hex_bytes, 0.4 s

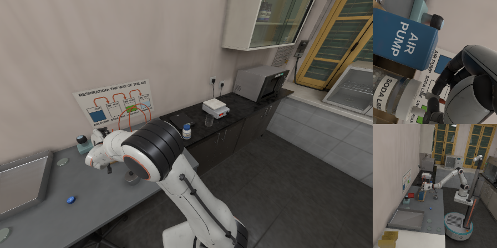R -451 549 582, 18 37 91, -98 -1 19, 0, tips 26 51 154, 26 79 157, 9 64 89, -15 61 79, -32 59 72. Base. Camera 719, 0 62 79, 100 0 0

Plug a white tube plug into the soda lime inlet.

85D7FC81F8027D37F9FFF800800800800800800800800800800800800800800800800800800
